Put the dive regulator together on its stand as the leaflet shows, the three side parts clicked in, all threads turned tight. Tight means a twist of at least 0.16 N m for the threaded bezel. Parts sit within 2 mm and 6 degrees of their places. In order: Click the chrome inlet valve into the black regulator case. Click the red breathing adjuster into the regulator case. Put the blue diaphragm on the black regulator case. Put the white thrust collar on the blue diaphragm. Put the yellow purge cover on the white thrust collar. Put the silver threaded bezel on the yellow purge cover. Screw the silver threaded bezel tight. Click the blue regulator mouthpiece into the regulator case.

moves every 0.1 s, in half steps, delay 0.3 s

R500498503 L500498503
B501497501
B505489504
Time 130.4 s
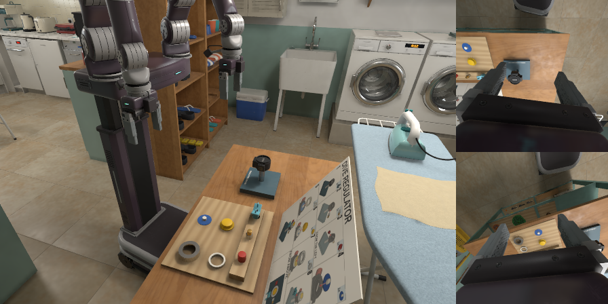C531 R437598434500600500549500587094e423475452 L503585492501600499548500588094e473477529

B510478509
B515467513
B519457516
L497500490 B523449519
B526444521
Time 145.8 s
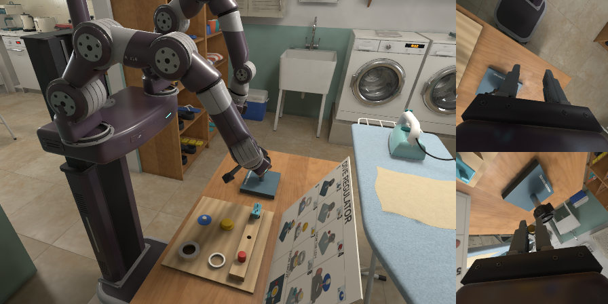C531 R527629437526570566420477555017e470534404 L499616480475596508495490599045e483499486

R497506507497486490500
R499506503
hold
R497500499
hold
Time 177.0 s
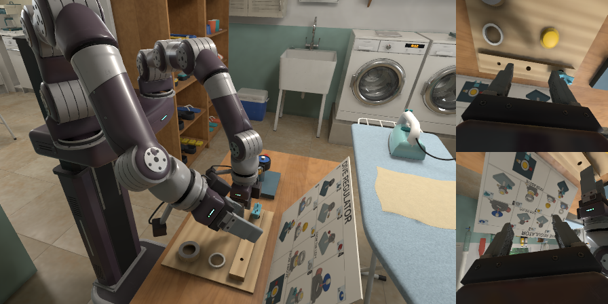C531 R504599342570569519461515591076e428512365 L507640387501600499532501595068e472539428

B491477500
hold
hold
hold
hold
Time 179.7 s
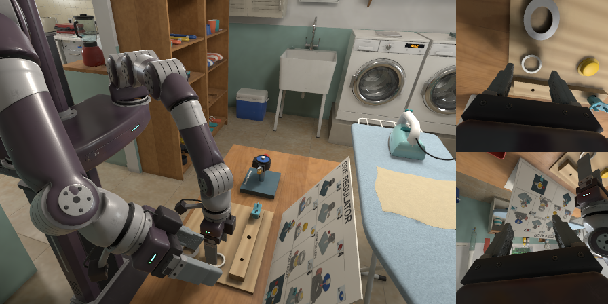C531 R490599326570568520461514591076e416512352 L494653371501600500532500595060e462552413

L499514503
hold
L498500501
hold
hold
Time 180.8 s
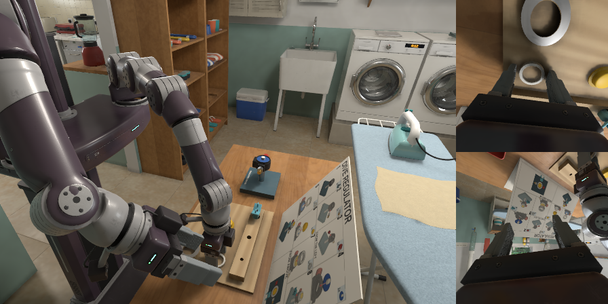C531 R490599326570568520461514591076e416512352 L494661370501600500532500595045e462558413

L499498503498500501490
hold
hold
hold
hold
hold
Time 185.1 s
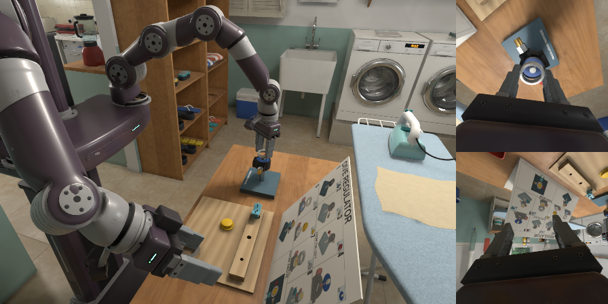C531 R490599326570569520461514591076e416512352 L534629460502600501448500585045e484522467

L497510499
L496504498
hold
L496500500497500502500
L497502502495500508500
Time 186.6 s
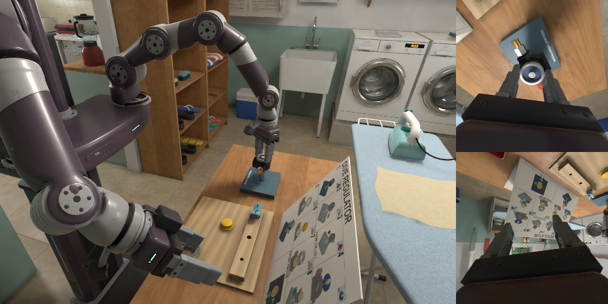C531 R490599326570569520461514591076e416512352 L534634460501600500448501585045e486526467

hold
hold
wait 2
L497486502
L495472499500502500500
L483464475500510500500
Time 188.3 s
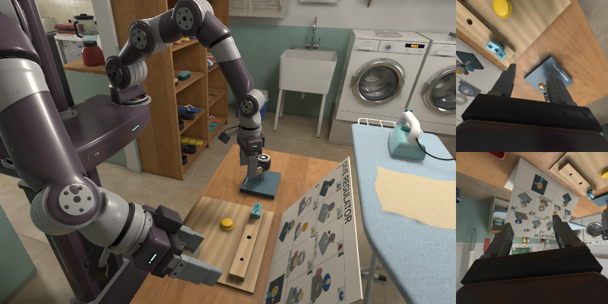C531 R490599326570569520461514591076e416512352 L515630428501600500475500597060e475518448

L454544425500520500500
L462548437497518499500
L471550452497514499500
L482544471498510501500
L492536486
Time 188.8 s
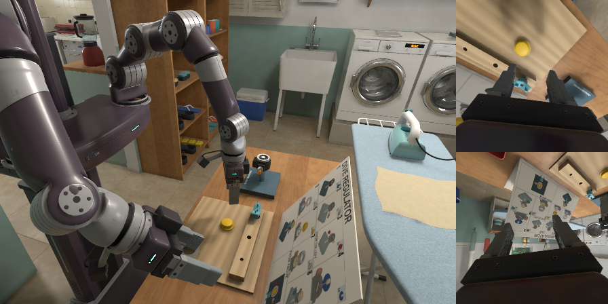C531 R490599326570569520461514591076e416512352 L503640408501600500493500600060e470526433

L496522498
L497510499
L498504501
hold
hold
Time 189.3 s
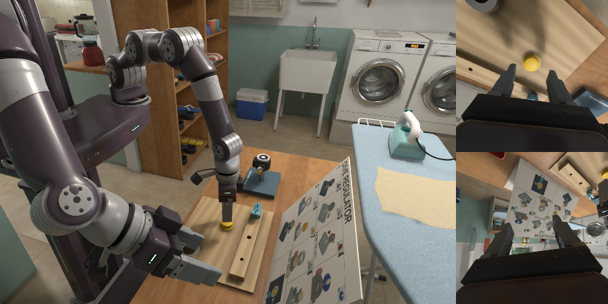C531 R490599326570569520461514591076e416512352 L500648403501600500497500600060e470533429

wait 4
L498498504
hold
hold
L499498503
hold
L499502503499500498490
L501520502
L501540502500500500500
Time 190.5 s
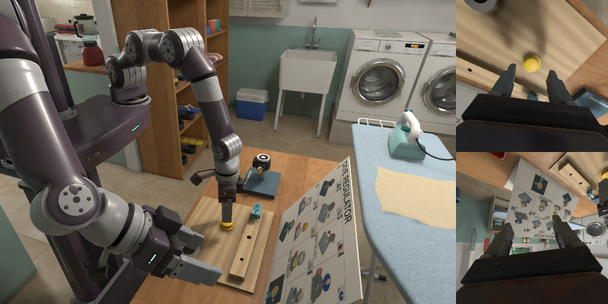C531 R490599326570568520461514591076e416512352 L500648403501600500497500600060e470533429

L501546502
L500538500
L498526501
L499514503
hold
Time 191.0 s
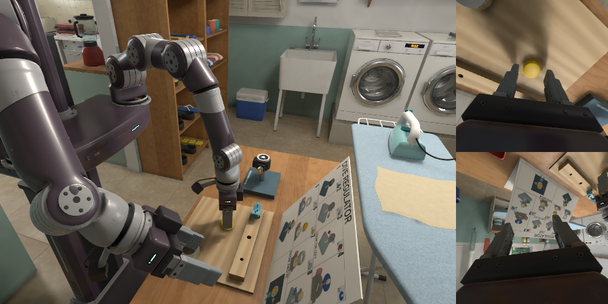C531 R490599326570569520461514591076e416512352 L501658403501600500497500600050e472541428

L499500503
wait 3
L498498501500500500460
L498498501500500500460
L498498501500500500460
L499498503500500500490
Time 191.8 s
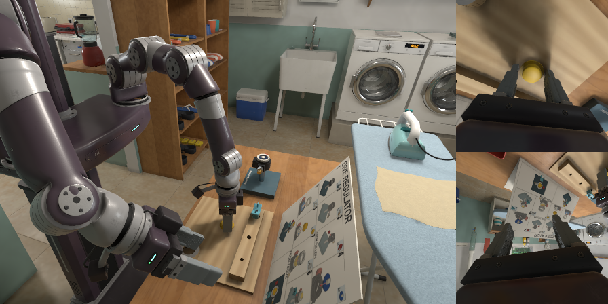C531 R490599326570568520461514591076e416512352 L501660403501600500497500600050e472543427

L499498503500500500490
L499498503500500500490
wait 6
L498490501
L500476504
L508454521500494500500
L521436541500486500500
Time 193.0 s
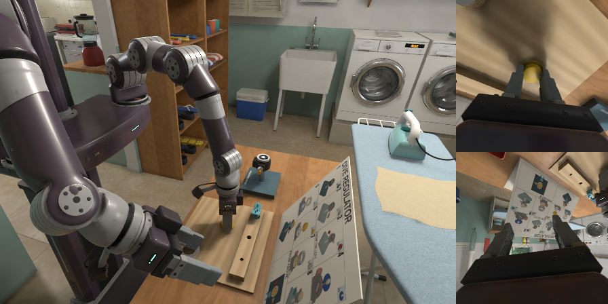C531 R490599326570568520461514591076e416512352 L501660403501600500497500600033e472543427

L531428558500482500500
L536430571500480500500
L541432578500480500500
L542436580501480502500
L543438582501482502500
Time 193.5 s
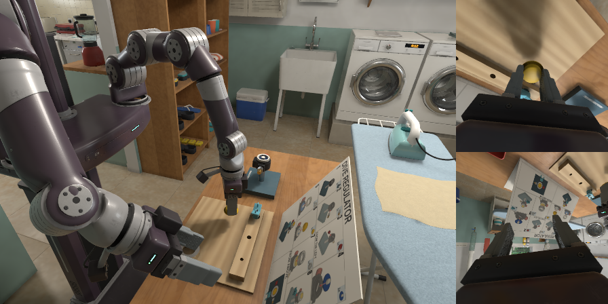C531 R490599326570568520461514591076e416512352 L506645412502600499487501599033e474529437

L545442582502482499500
L545446585502480499500
L546450587501480502500
L548454590501480502500
L548462590500478500500
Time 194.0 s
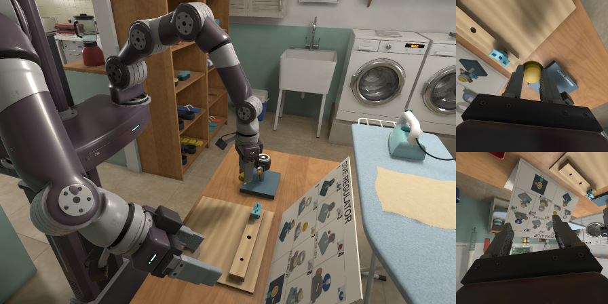C531 R490599326570568520461514591076e416512352 L518629433502600499470501595033e477518453

L544480583502478499500
L538496573502480499500
L526512550502486499500
L514522527502492499500
L505520511
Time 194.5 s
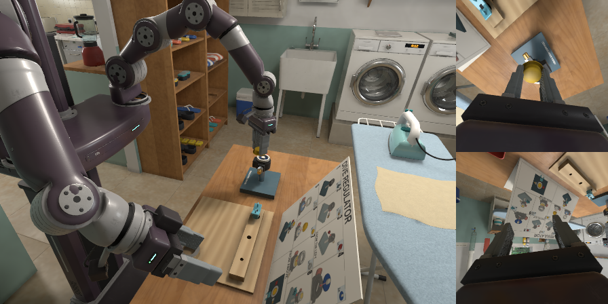C531 R490599326570568520461514591076e416512352 L531621455501600499453501588033e480517466

L500512504
hold
hold
hold
hold
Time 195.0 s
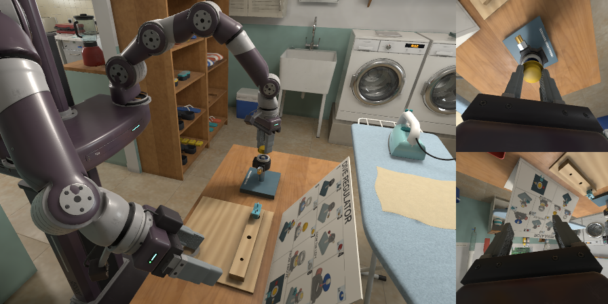C531 R490599326570569520461514591076e416512352 L534625460502600500448501585033e483520468

hold
L498510501
L498520501498498501500
L498520501
L500516500
L500510500
L497508499
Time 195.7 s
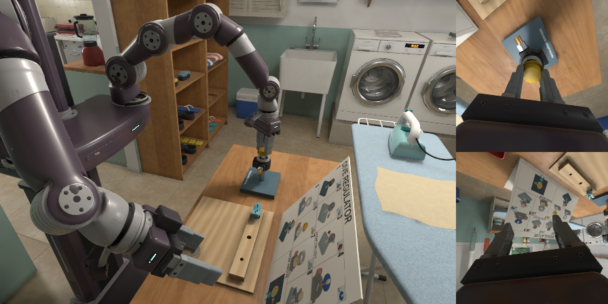C531 R490599326570569520461514591076e416512352 L534628460501600500447501585033e484523468

L497506502
L497504502
hold
hold
L498500501500500500517
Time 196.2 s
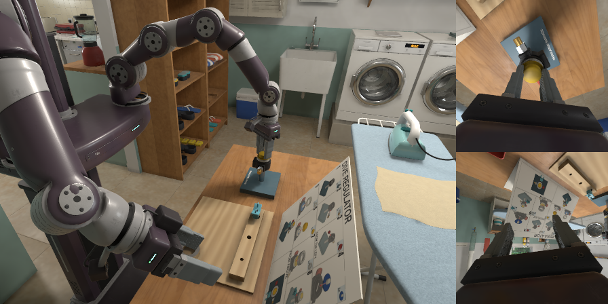C531 R490599326570569520461514591076e416512352 L534631460501600499447501585033e485524468

hold
hold
hold
hold
hold
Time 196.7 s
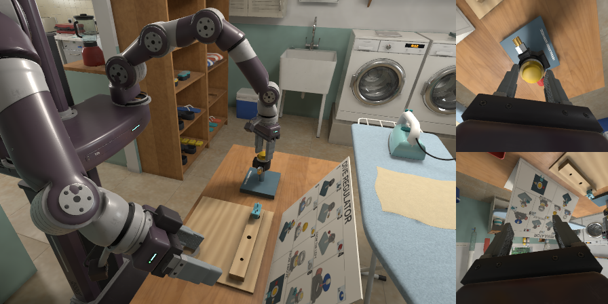C531 R490599326570569520461514591076e416512352 L534631460501600500447501585050e485525468

hold
hold
L497498499
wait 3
L498498501500500500460
L498498501500500500460
L498498501500500500460
L498498501500500500490
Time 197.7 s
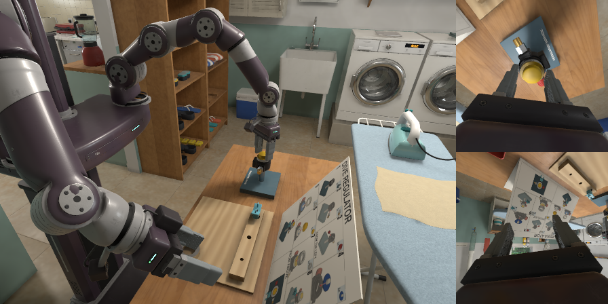C531 R490599326570569520461514591076e416512352 L534631460501600500447501585050e485524467

L498496501500500500490
L498494501500500500490
L497494499
hold
L498500501
L498502501
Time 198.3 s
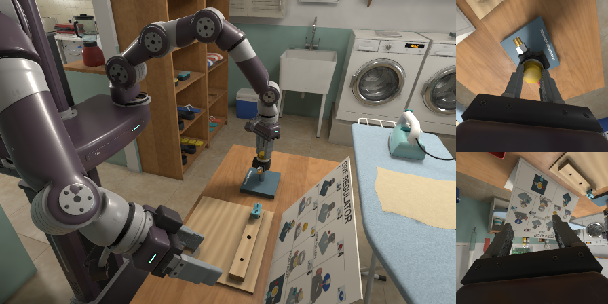C531 R490599326570569520461514591076e416512352 L534630460501600500447501585033e485524467

L498502501499500498517
hold
hold
hold
hold
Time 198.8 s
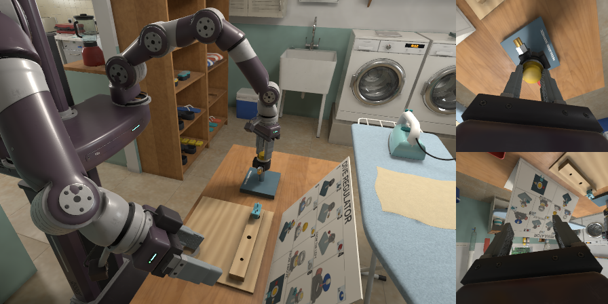C531 R490599326570569520461514591076e416512352 L534631460501600499447501585050e485524467

hold
L498500501500500500460
L498500501500500500460
L498498501500500500460
L498498501500500500490
L498496501500500500490
L498492501500500500490
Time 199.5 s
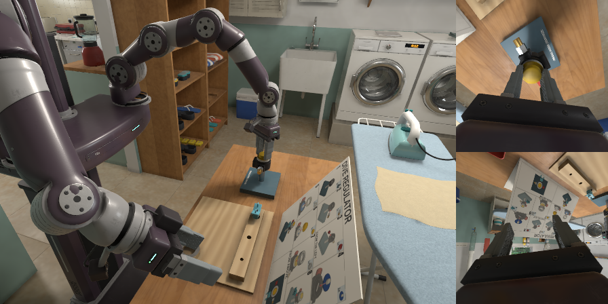C531 R490599326570569520461514591076e416512352 L534631460501600499447501585033e485524467

hold
L497496502
L497500502
L498502501
L498504501500500500517
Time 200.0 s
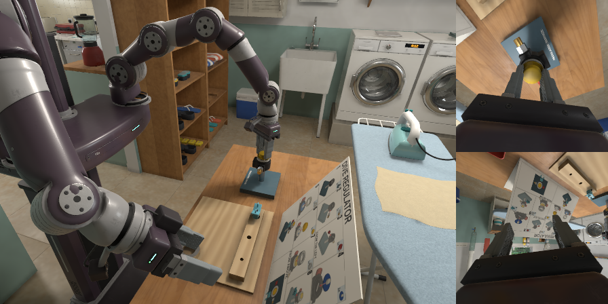C531 R490599326570569520461514591076e416512352 L534630460501600500447501585033e484524467

hold
hold
hold
hold
hold
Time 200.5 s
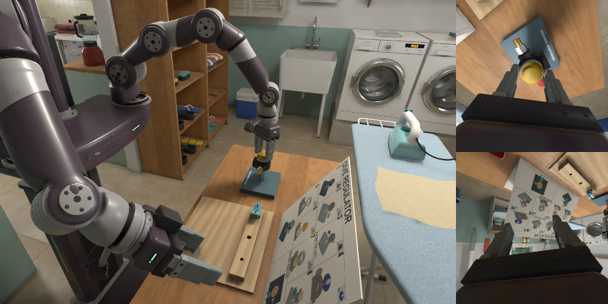C531 R490599326570569520461514591076e416512352 L534631460501600500447501585050e485524467

L498484501
L495472496500498500500
L476468468500484500500
L452474436500468500505
L435490413500462500500
L430504400500462500506
L428512397500464500500
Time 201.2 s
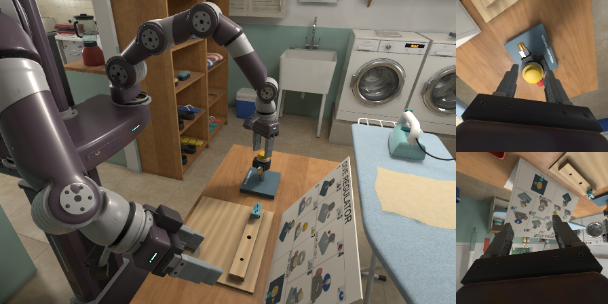C531 R490599326570569520461514591076e416512352 L529626453501600500438501578054e481518464

L427518399498466501506
L428520401498468501500
L428522401498468501505
L427524399498468501500
L425528400498468501505
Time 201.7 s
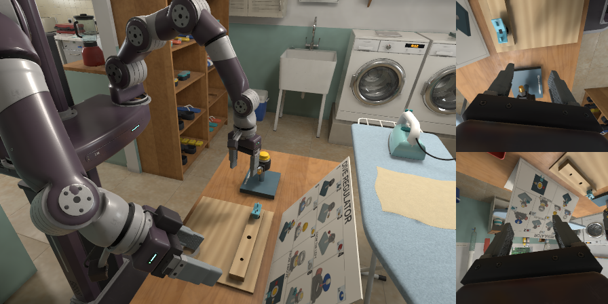C531 R490599326570569520461514591076e416512352 L510629427502600500416501554066e472517447

L428530401498468501500
L430532400498468501506
L429534403498468501500
L430536404497468499500
L438538414497468499500
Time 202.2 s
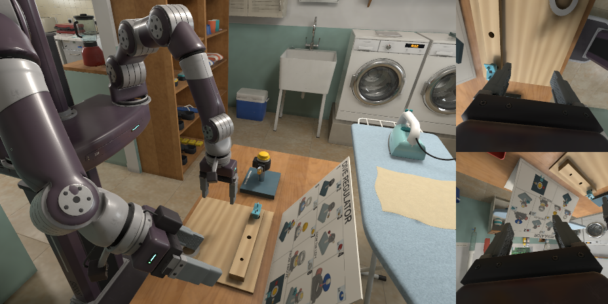C531 R490599326570569520461514591076e416512352 L491637400501600501404501527082e462523428

L446538427497472499500
L462534448498478501500
L476526468498484501500
L488518484
L494510494497498499500
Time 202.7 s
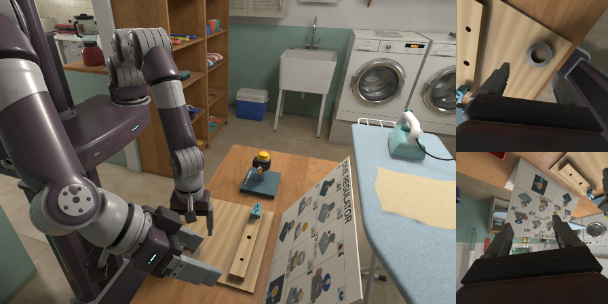C531 R490599326570569520461514591076e417512352 L475647379501600501400501501082e453534415

L497506499
hold
hold
hold
hold
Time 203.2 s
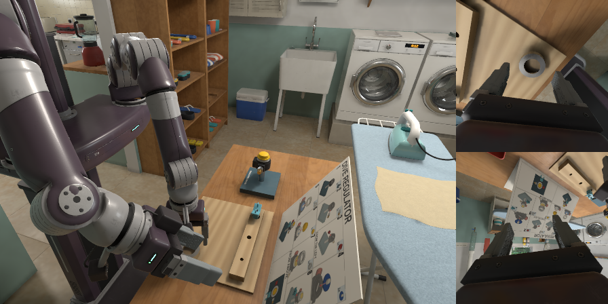C531 R490599326570568520461514591076e417512352 L474650376501600500400501497082e452537413

hold
hold
L499498503
L500498504
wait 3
L497518502498500501490
L496538505
L498544504498500501500
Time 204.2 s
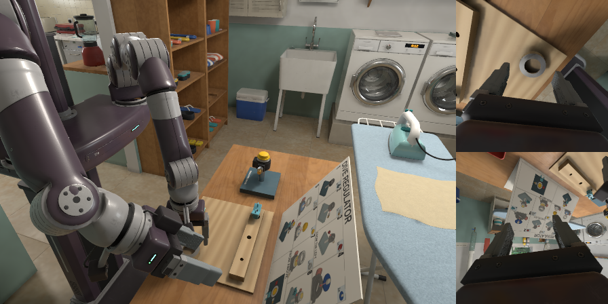C531 R490599326570568520461514591076e416512352 L474650377501600500400501497082e452537413

L498538504
L499526503
L499514503
L498504501
hold
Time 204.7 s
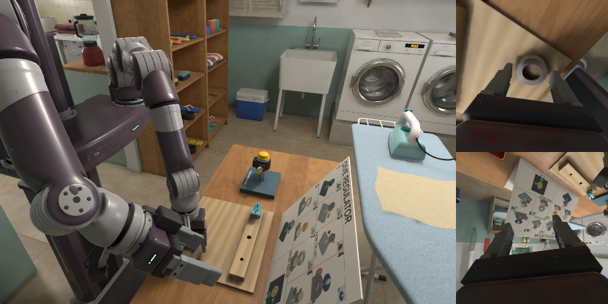C531 R490599326570569520461514591076e416512352 L474659377500600500400500497072e454545412

hold
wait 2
L499498503500500500460
L499498503500500500460
L499498503500500500460
L498498501500500500490
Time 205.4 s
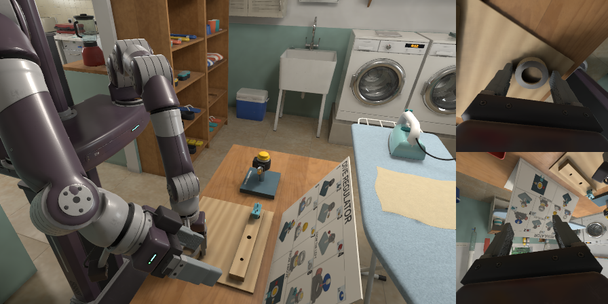C531 R490599326570568520461514591076e416512352 L474660377500600499400500497072e454546412

L498498501500500500490
L498498501500500500490
L499498503
hold
hold
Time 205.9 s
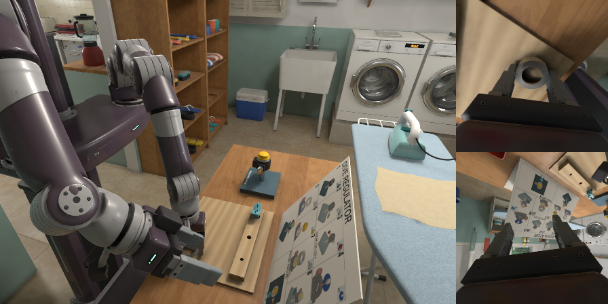C531 R490599326570568520461514591076e416512352 L474660377500600500400500497058e454546412

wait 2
L498490501
L501478506500498500500
L518454529500486500500
L537434557500472500500
L554428582500466500500
L563434595500464500500
L566438600503466501500
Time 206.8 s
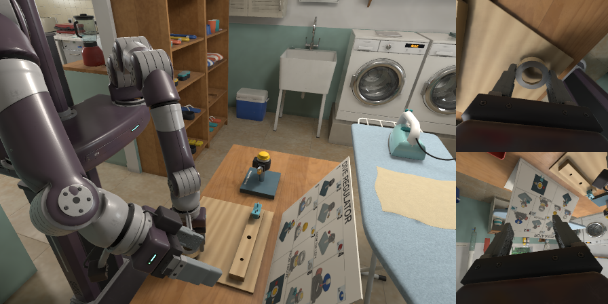C531 R490599325570568520461514591076e417512352 L477654381500600499400500490058e456537416

L567442602503466501500
L570444603503466501500
L570448603502468499500
L569450606502468499500
L570452607502468499500
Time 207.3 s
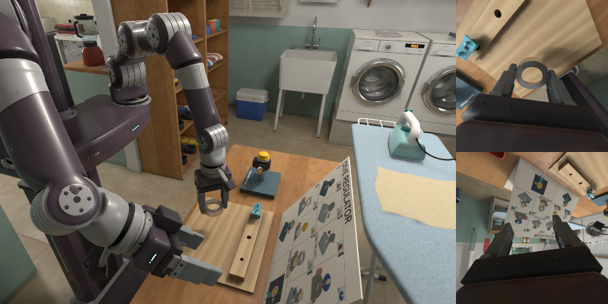C531 R490599326570568520461514591076e416512352 L494637405500600498409499460058e466521434

L572456606503466501500
L573460608503466501500
L574466610502466499500
L573472608502464499500
L566484600502464499500
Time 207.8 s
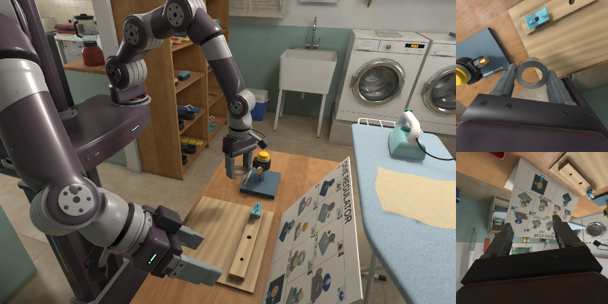C531 R490599326570568520461514591076e416512352 L513625432500600499425499434058e473514453

L558498587502468499500
L540514562502476499500
L526522538502484499500
L511520519
L502512508
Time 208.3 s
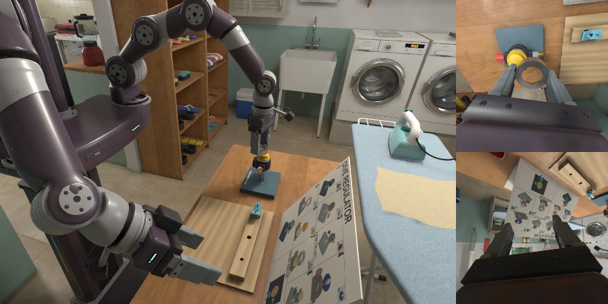C531 R490599326570569520461514591076e416512352 L531621457500600499448499415058e481518467

hold
hold
hold
hold
L498500501
